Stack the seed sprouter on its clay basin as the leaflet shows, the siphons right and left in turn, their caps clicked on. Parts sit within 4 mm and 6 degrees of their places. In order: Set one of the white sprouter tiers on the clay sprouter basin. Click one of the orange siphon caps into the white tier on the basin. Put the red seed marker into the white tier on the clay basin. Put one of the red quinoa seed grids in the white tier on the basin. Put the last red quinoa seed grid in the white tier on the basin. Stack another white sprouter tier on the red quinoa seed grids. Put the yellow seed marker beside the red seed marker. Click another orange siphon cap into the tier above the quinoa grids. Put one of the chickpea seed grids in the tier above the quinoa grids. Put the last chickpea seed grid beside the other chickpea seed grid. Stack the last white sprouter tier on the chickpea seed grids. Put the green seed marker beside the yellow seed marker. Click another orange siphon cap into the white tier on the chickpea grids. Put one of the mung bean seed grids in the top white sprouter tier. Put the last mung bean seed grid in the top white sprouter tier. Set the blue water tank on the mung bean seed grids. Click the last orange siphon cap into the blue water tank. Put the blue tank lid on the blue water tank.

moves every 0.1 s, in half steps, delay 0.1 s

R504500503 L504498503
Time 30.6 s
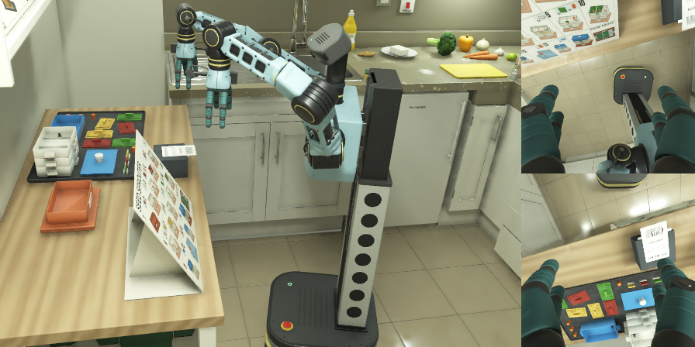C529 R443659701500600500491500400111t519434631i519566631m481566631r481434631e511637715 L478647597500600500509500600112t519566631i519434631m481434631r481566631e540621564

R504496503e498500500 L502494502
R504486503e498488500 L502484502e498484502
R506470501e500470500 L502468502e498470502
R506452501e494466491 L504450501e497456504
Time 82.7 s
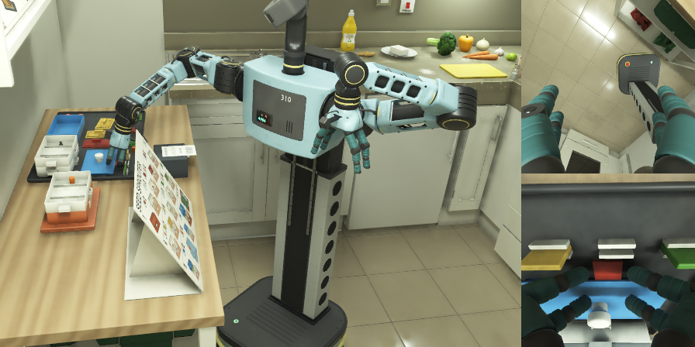C529 R380728667469595496514500401036t519474610i519527611m481527611r481473611e444651725 L556649544500600500428500570112t519566631i519434631m481434631r481566631e626620558

R502502500
R502502500
hold
R500502502
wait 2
Rt500505499i500495499m500496498r500504498
Rt500511499i500489499m500490498r500510498
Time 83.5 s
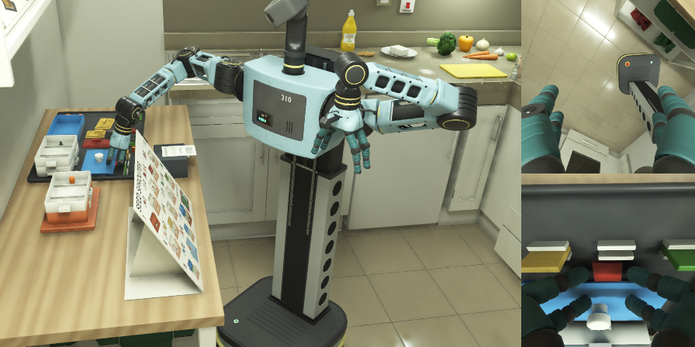C529 R380728667469595496514500401036t519474610i519526610m481526611r481473611e444651725 L556649544500600500428500570112t519566631i519434631m481434631r481566631e626620558

Rt500510499i500490499m500490499r500510499
Rt500502498i500497498m500496498r500504498
Rt500499498i500498498m500499498r500501498
Rt500502499i500495498m500497498r500503498
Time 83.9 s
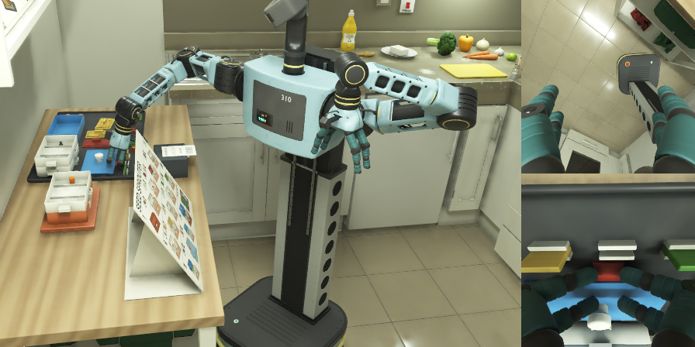C529 R380729667469595496514500401020t519482609i519519609m481518609r481482609e444651725 L556649544500600500428500570112t519566631i519434631m481434631r481566631e626620558

hold
R502500500
R502502500m500498500r500502500
Rt500503499i500496498m500498500
Rr500502500
hold
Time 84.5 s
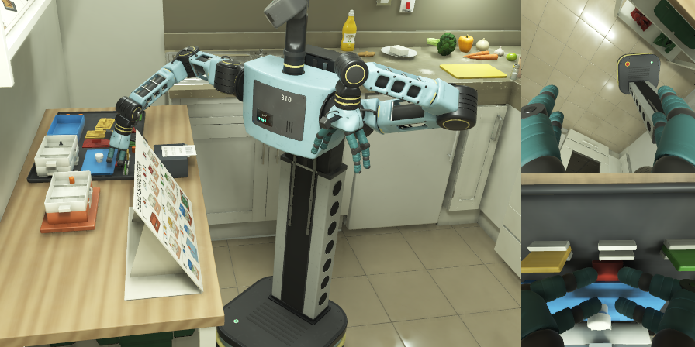C529 R380728667469595496514500401018t519482609i519517609m481514607r481486607e444651725 L556649544500600500428500570112t519566631i519434631m481434631r481566631e626620558

Ri500495498
R500500500t500504499
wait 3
R504500501
R506498501
R506492501
R506486501
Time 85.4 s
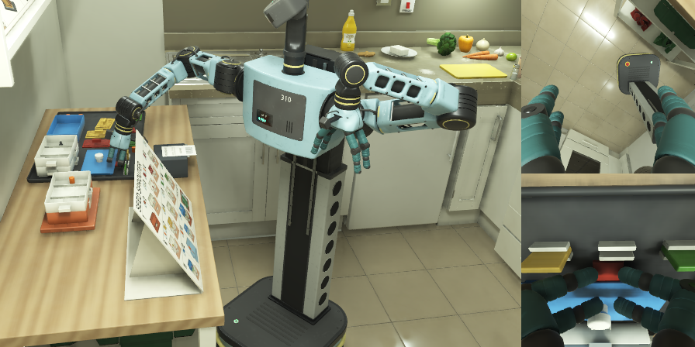C529 R381728667469595496514500401018t519483609i519518609m481514607r481487607e444651725 L556649544500600500428500570112t519566631i519434631m481434631r481566631e626620558

R504480501t500502498i500496497r500499500
R504476501i500496498m500501501
R502472502t500502499
R502470502
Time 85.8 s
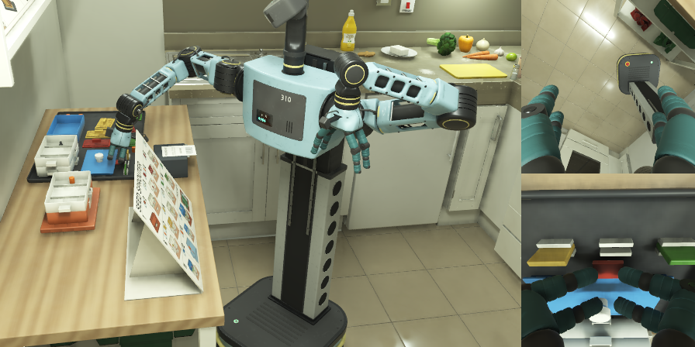C529 R381726667469595496514500401018t519483609i519517609m481514608r481486607e445651726 L556649544500600500428500570112t519566631i519434631m481434631r481566631e626620558

R502468500
R502470500
R502478500
hold
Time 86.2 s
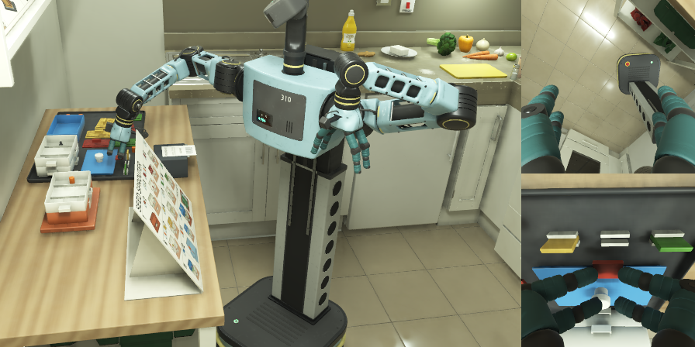C529 R381721667469595496514500401018t519483609i519517609m481514608r481486607e446651726 L556649544500600500428500570112t519566631i519434631m481434631r481566631e626620558

hold
hold
hold
R501490506502494498500
R500480514505484493500
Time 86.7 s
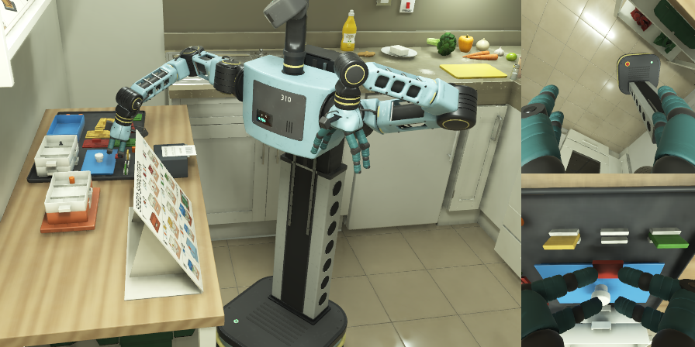C529 R381720667469595496514500401018t519483609i519517609m481514608r481486607e447651727 L556649544500600500428500570112t519566631i519434631m481434631r481566631e626620558

R500476538511456482500e509504505
R500478561519428468500e500500500
R499482579526404459500e489496494
R499484587529392455500m500500499
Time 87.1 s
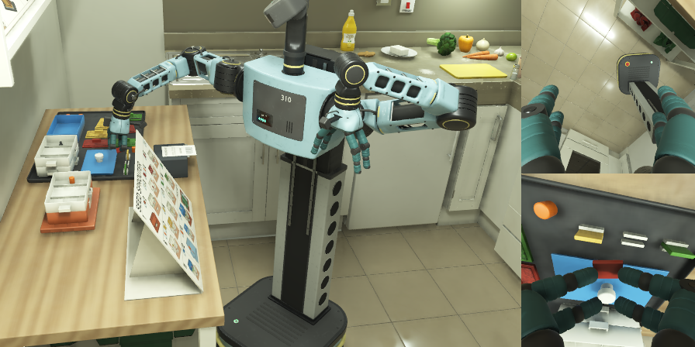C529 R381717674480598496537504407018t519483609i519517609m481514608r481486607e448651727 L556649544500600500428500570112t519566631i519434631m481434631r481566631e626620558

R499490589537386455500t500503498m500499499
R501496591544384462500t500504498i500495497m500498499r500501500
R503502589552382471500i500494497r500502499e475480486
R505508588555384478500e489484494
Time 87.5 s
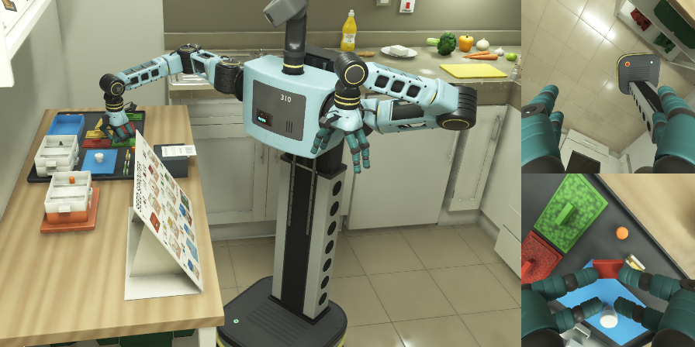C529 R382716688500599510584505446018t519483609i519517609m481513607r481486607e444648725 L556649544500600500428500570112t519566631i519434631m481434631r481566631e626620558

R506514584556390482500e500488500
R507520574551402487500e505488503
R505528552537430492500
R503536532
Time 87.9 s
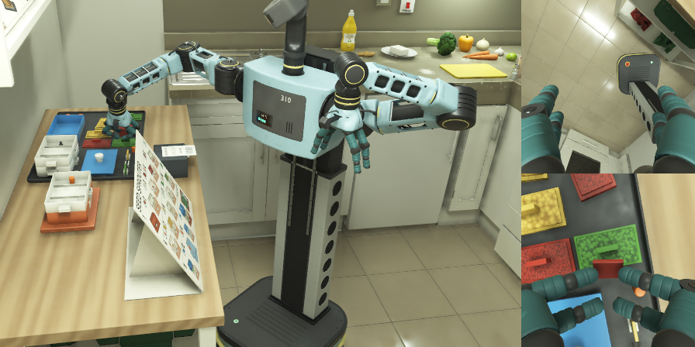C529 R382718701496593536600504502018t519483609i519518610m481513607r481487606e443646725 L556649544500600500428500570112t519566631i519434631m481434631r481566631e626620558

R503530516
hold
Rt500502498i500496497m500501500r500498501
Rt500502499i500496498m500502501
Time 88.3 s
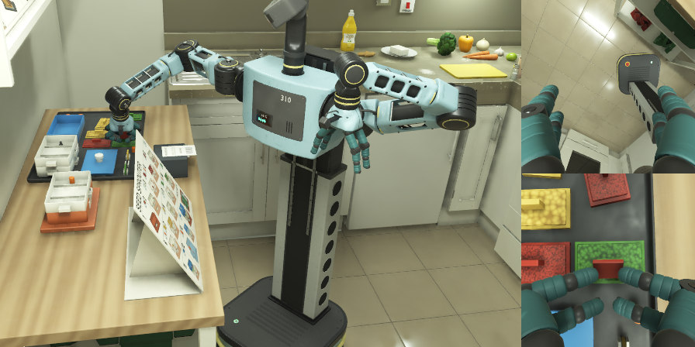C529 R382722704493591542599502514018t519483609i519518610m481513607r481488606e443645725 L556649544500600500428500570112t519566631i519434631m481434631r481566631e626620558

hold
hold
R502506500504500499500
R502514500506500499500
R502520500508502499500
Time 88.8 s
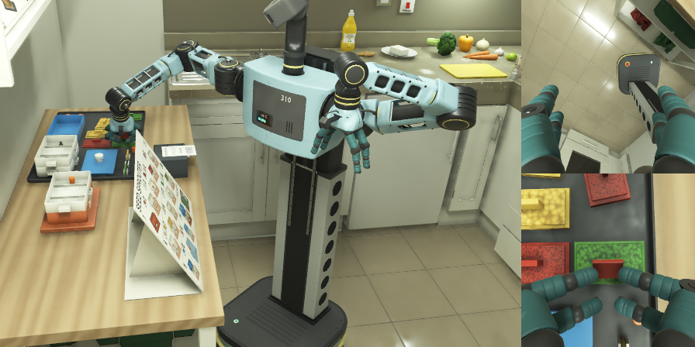C529 R382723704493590542599502514018t519483609i519517609m481514608r481486607e443645724 L556649544500600500428500570112t519566631i519434631m481434631r481566631e626620558

R502520500
R502518502504502499500
R502514502502500500500
hold
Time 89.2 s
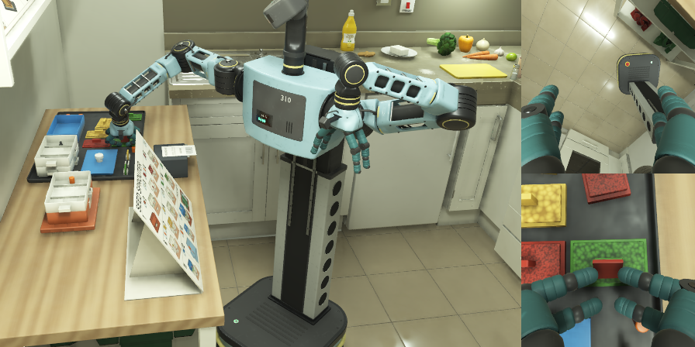C529 R382726704494589545599501513018t519483609i519517609m481514608r481486607e440645723 L556649544500600500428500570112t519566631i519434631m481434631r481566631e626620558

hold
hold
R502500500
hold
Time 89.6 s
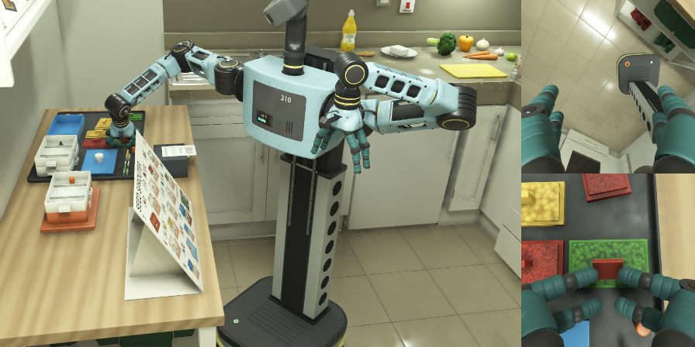C529 R382727704494589546599500513018t519483609i519517609m481514608r481486607e440645722 L556649544500600500428500570112t519566631i519434631m481434631r481566631e626620558

hold
Rt500501499i500498499
Rt500500501i500499500
Rt500498500i500502500m500502500r500498500
Rt500495500i500505500m500505500r500495500
Rt500493500i500507500m500508501r500492501
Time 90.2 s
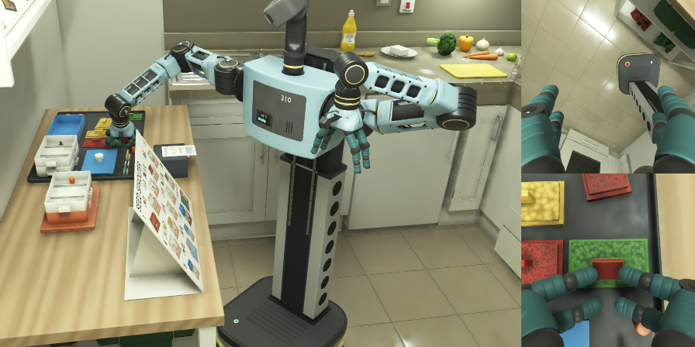C529 R382727704493589545599500513019t519482610i519517609m481515608r481485607e440645722 L556649544500600500428500570112t519566631i519434631m481434631r481566631e626620558

Rm500507501r500493501
Rm500505501r500495501
Rr500497501
R502494500t500500499m500502500
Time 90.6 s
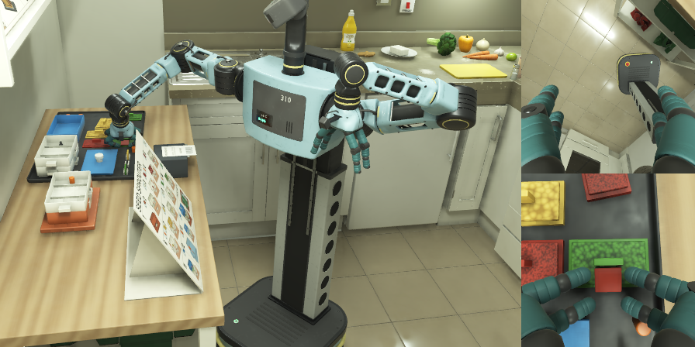C529 R382727704494589545599500513032t519476610i519524610m481522609r481478608e440645722 L556649544500600500428500570112t519566631i519434631m481434631r481566631e626620558

R502484500
R502474502
R502466502
R501460504485500496500
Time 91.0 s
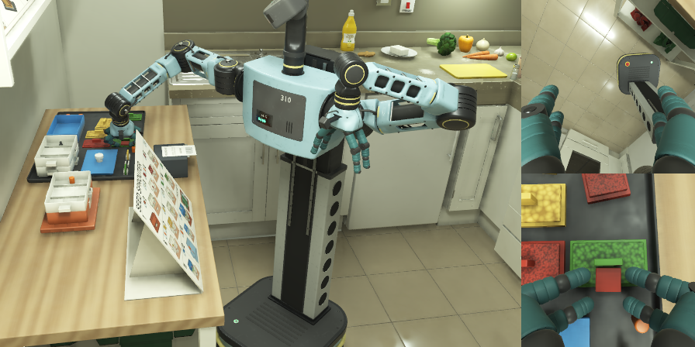C529 R382725704493589545599500513032t519476609i519524610m481524609r481477609e440645723 L556649544500600500428500570112t519566631i519434631m481434631r481566631e626620558

R500456510460498493500e552506534
R499452516429498488500e572518543
R498448525404498486500e582534543
R499446529388496485500e568544531
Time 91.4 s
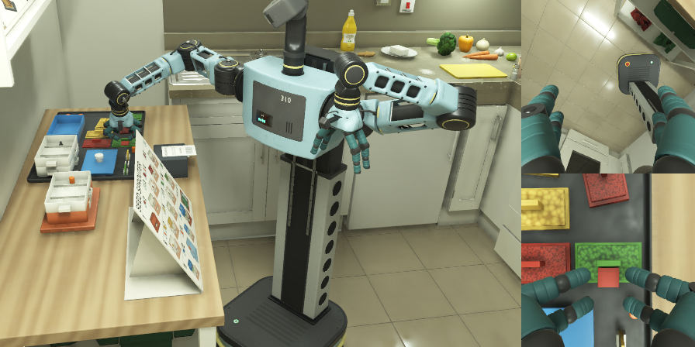C529 R382719705497595531599499514032t519476609i519524610m481524609r481477609e446646727 L556649544500600500428500570112t519566631i519434631m481434631r481566631e626620558

R497444529378496484500e539552514
R496448525380496486500
R495454521392496488500
R496464515417498492500
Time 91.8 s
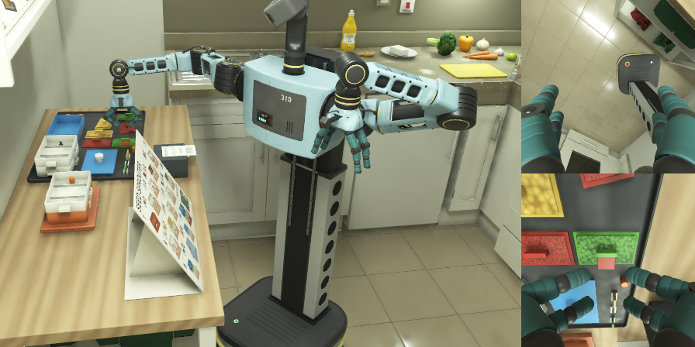C529 R382711708507596472599498516032t519476609i519524610m481524609r481477609e454653730 L556649544500600500428500570112t519566631i519434631m481434631r481566631e626620558

hold
R501488504475500498500
R502494502
hold
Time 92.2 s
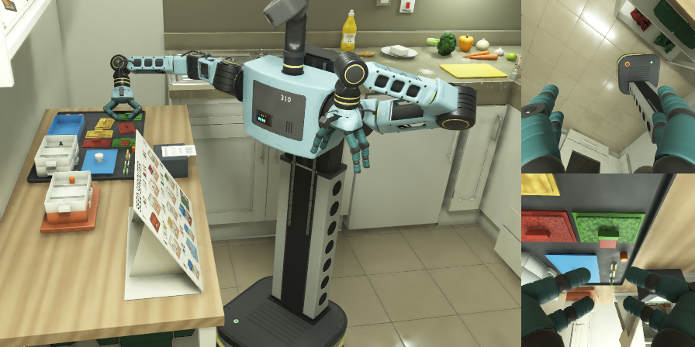C529 R382707709510580440598500517032t519476609i519524610m481524609r481477609e451656728 L556649544500600500428500570112t519566631i519434631m481434631r481566631e626620558

hold
hold
Rt500497503i500503502m500503503r500496503
Rt500482513i500519512m500519513r500480513
Rt500462516i500546515m500546515r500454515
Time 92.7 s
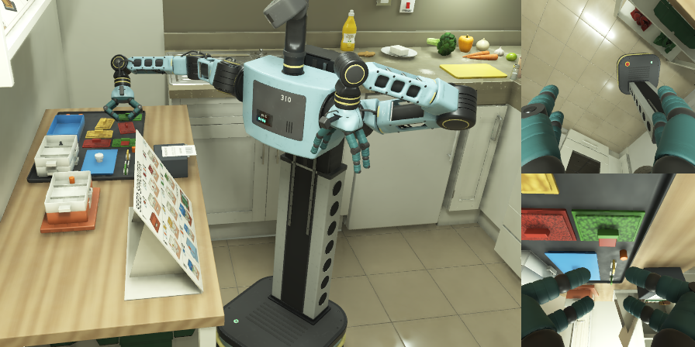C529 R382706709511579439598500517033t519475609i519525610m481525609r481476609e451656728 L556649544500600500428500570112t519566631i519434631m481434631r481566631e626620558

Rt500447506i500557505m500557505r500443505
Rt500449492i500552492m500552492r500448492
Rr500468488
Rt500486491i500515491m500516491
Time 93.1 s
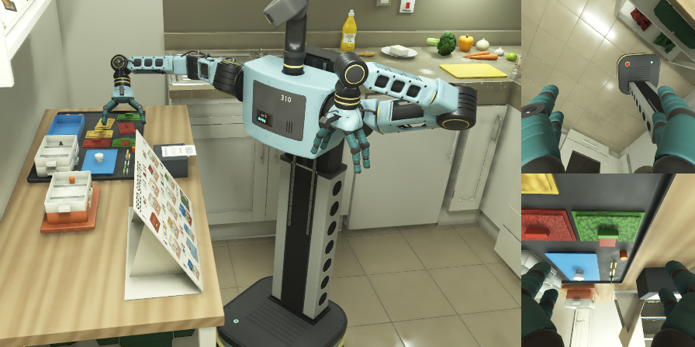C529 R382706709511579439598500517111t519420622i519580622m481579622r481421622e451656728 L556649544500600500428500570112t519566631i519434631m481434631r481566631e626620558

hold
Rr500498498
R502500498509500503500t500513508i500487508m500487508r500513508
R501500496521500505500r500513508
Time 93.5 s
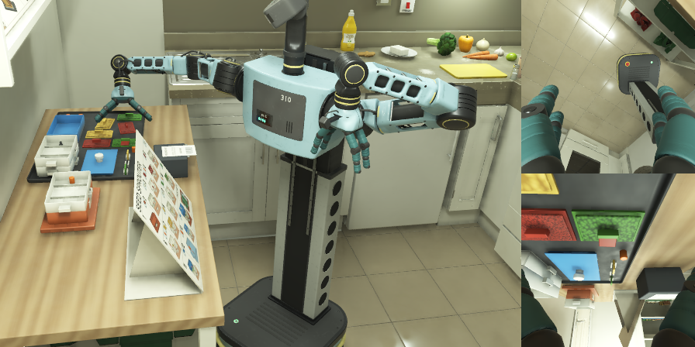C529 R382706709511579439598500517111t519406613i519594613m481595613r481406613e451656728 L556649544500600500428500570112t519566631i519434631m481434631r481566631e626620558

R502502489546502506500t500512507r500513508
R505506483575502510500t500512508i500490506m500490506r500512508e529468517
R506508477602502513500t500512508i500489507m500489507r500512508e516452513
R505510473617502519500t500512508i500488508m500488508r500512508e499446504
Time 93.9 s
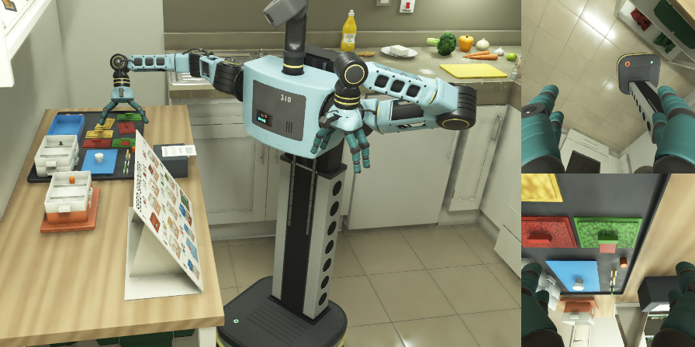C529 R382708708508589456599499517111t519421623i519581622m481581622r481421623e454653730 L556649544500600500428500570112t519566631i519434631m481434631r481566631e626620558

R503512471625502521500t500513505i500487507m500488507r500513506e465444488
R503514469628502523500t500513502i500487504m500488504r500513503e429454465
R501516471625502521500t500511500i500487502m500487502r500513501e403468445
R502518473619502520500t500511500i500487501m500489501r500512500
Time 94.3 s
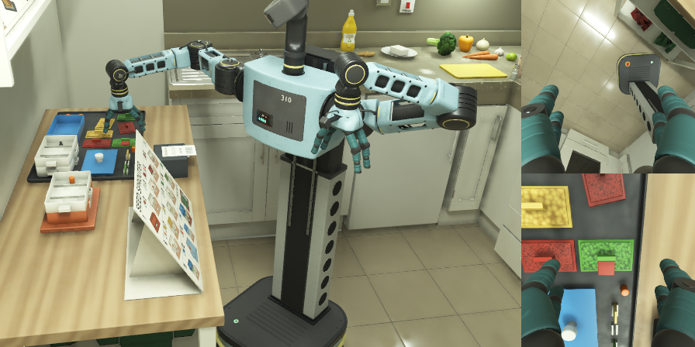C529 R383710706500598519599498514111t519438631i519566630m481567630r481436631e451645729 L556649544500600500428500570112t519566631i519434631m481434631r481566631e626620558

R503524479596502518500t500512500i500488500m500488500r500511500
R501534484563500512500t500512500i500488500m500488500r500512500
R503534491534500506500t500511500i500489500m500489500r500512500
R504524497t500512500i500488500m500488500r500511500
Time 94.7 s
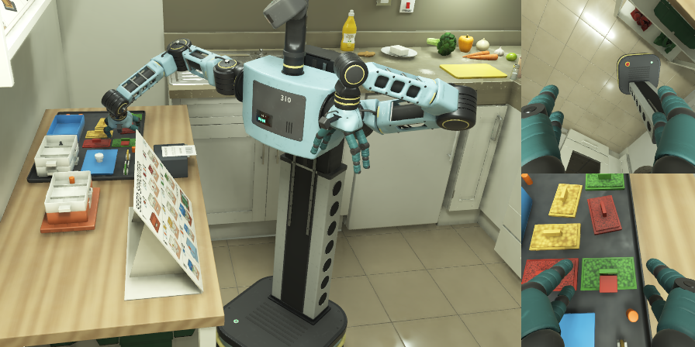C529 R382713704492574567599500512082t519453631i519551631m481552631r481450631e435644719 L556649544500600500428500570112t519566631i519434631m481434631r481566631e626620558

Rt500512500i500489500m500488500r500511500
Rt500512500i500489500m500489500r500512500
Rt500505500i500488500m500488500r500512500
R502500500t500505500i500489500m500489500r500505500
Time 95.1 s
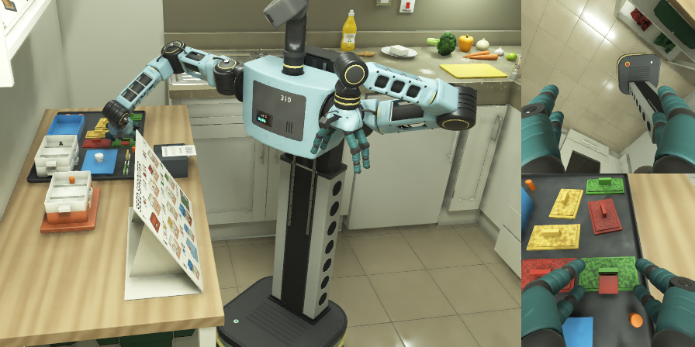C529 R383716704491569571599500512054t519468631i519538631m481539631r481463631e433644716 L556649544500600500428500570112t519566631i519434631m481434631r481566631e626620558

Ri500495500m500495500r500505500
Rt500501500i500499500r500501500
R502504502t500504499i500494499m500494499r500508499
R502510502t500501500i500498500m500497500r500502500
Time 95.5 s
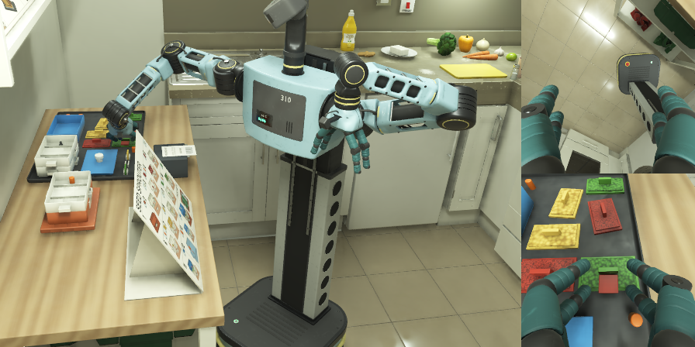C529 R383716703491569571599500512041t519472631i519530631m481530631r481470631e433644716 L556649544500600500428500570112t519566631i519434631m481434631r481566631e626620558

R502518502
R500522502r500499500
R501522504500502500500
R503520504
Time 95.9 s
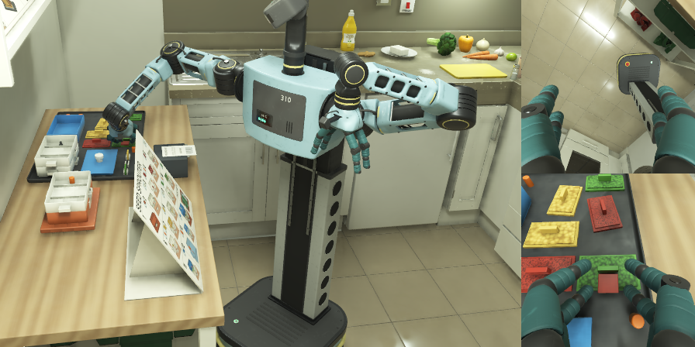C529 R383719703491569571599500512038t519473631i519527631m481527631r481473631e432645715 L556649544500600500428500570112t519566631i519434631m481434631r481566631e626620558

R502514502
hold
hold
hold
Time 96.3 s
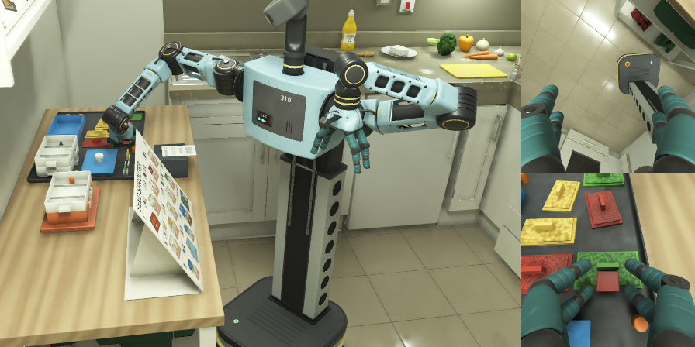C529 R383721704492569572599500511038t519473631i519527631m481527631r481473631e431645714 L556649544500600500428500570112t519566631i519434631m481434631r481566631e626620558

Rt500505500i500494500m500495500r500505500
hold
Rt500505500i500494500m500494500r500505500
Rt500505500i500495500m500494500r500505500
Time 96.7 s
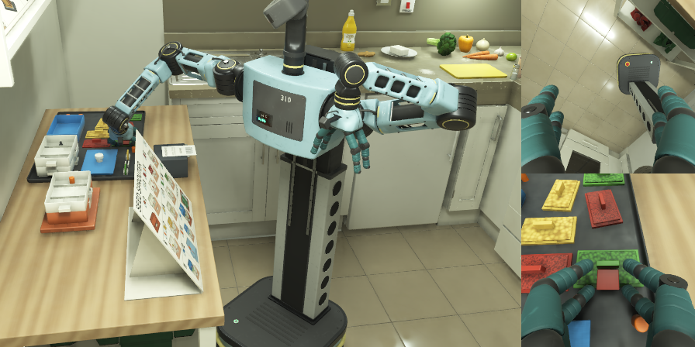C529 R383722704492569572599500511031t519476631i519524631m481524631r481476631e431645714 L556649544500600500428500570112t519566631i519434631m481434631r481566631e626620558

Rt500502500i500499500m500498500r500502500
Rt500503499i500495498m500495498r500505499
Rt500505498i500491497m500490497r500510497
Ri500491497m500490497
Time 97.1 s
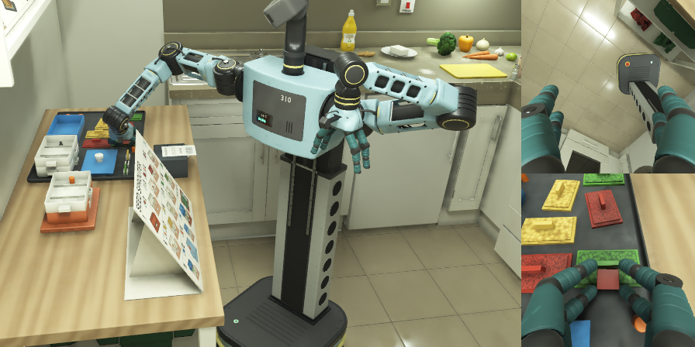C529 R383721704492569572599500511023t519480631i519520631m481521631r481478631e431645714 L556649544500600500428500570112t519566631i519434631m481434631r481566631e626620558

Rt500505499i500492498m500489497r500511497
Ri500496499m500490497
Rt500497502i500507503m500504502r500497502
Rt500495502i500508503
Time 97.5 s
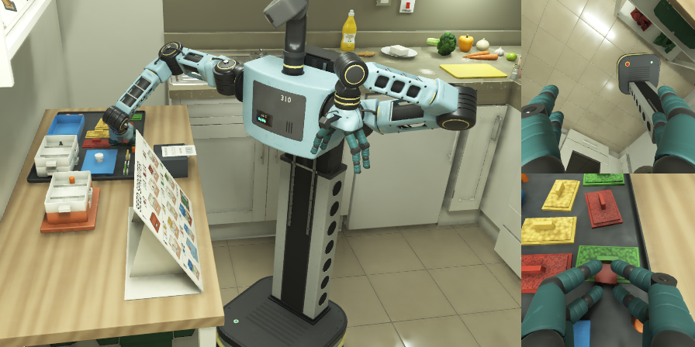C529 R383721704492569572599500511008t519486629i519510628m481512629r481487629e431645714 L556649544500600500428500570112t519566631i519434631m481434631r481566631e626620558

Rm500506502
hold
Rr500499500
R502490500
R502476500
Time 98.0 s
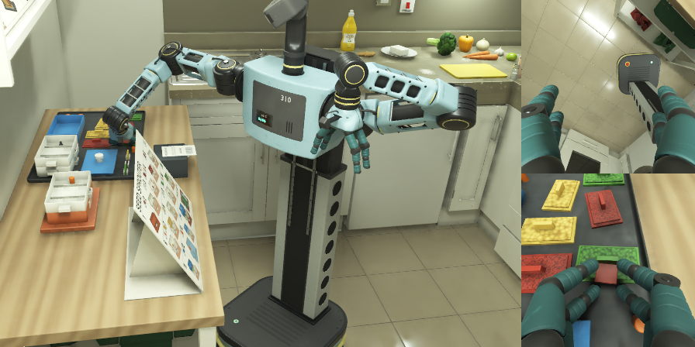C529 R383721704492569572599500511020t519482631i519518631m481518631r481482631e431645714 L556649544500600500428500570112t519566631i519434631m481434631r481566631e626620558

R500462500488500500500
R500458500467502497500
R499462504439504496500e572492565
R501470506408506493500
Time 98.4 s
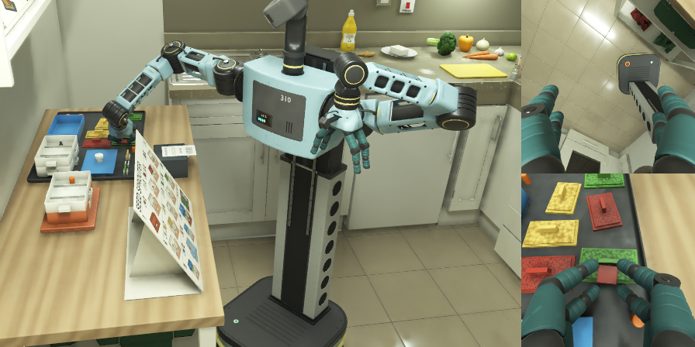C529 R382717703492573568599500511020t519482631i519518631m481518631r481482631e434644717 L556649544500600500428500570112t519566631i519434631m481434631r481566631e626620558

R499478508383506493500
R500484510369508494500
R497486509361508495500e595548547
R495488509359510496500e569570527
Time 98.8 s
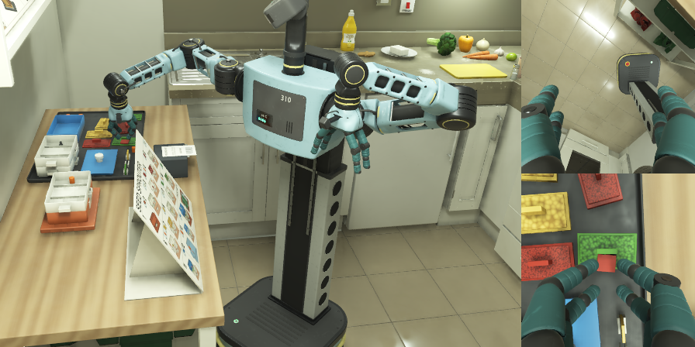C529 R383714703499598521600500507020t519482631i519518631m481518631r481482631e449644728 L556649544500600500428500570112t519566631i519434631m481434631r481566631e626620558

R493490507370510498500e542580509
R493492507388508499500
R495494505417506500500
R498496500449504500500
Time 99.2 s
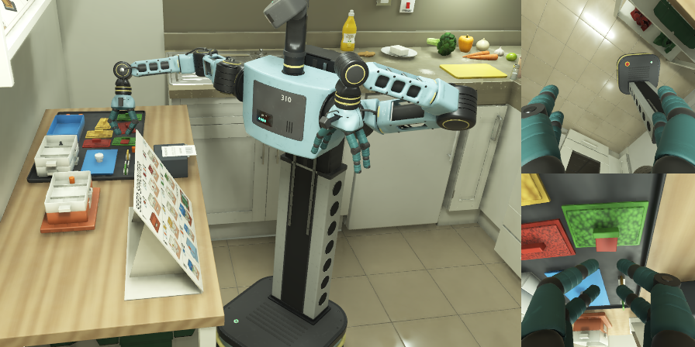C529 R382713703501589454600500502020t519482631i519518631m481518631r481482631e457655731 L556649544500600500428500570112t519566631i519434631m481434631r481566631e626620558

hold
hold
R502498500
hold
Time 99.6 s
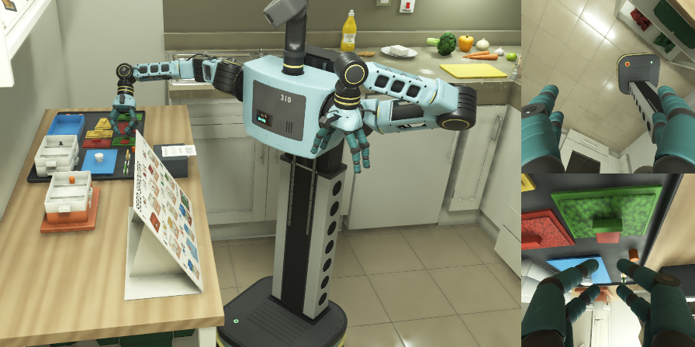C529 R382712703501577436600500501020t519482631i519518631m481518631r481482631e457659730 L556649544500600500428500570112t519566631i519434631m481434631r481566631e626620558

hold
Rt500498501i500503501m500503501r500498501
Rt500487503i500514503m500514503r500486503
Rt500470504i500526504m500531504r500474504
Rt500465501i500538501m500536501r500462501
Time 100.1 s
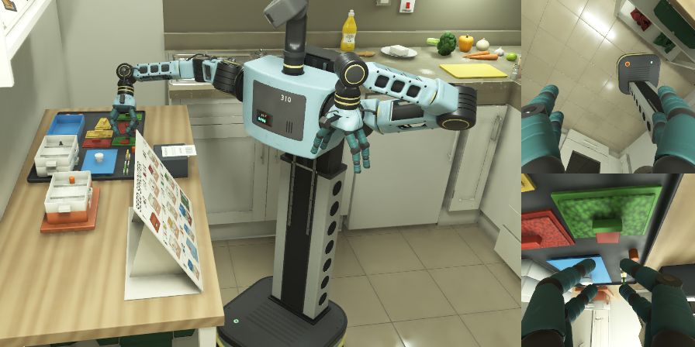C529 R382712703500577436600500501035t519474634i519525633m481525633r481475633e457659730 L556649544500600500428500570112t519566631i519434631m481434631r481566631e626620558

Rt500469497i500536497m500535497r500464497
Rt500482496
Rt500489497
hold
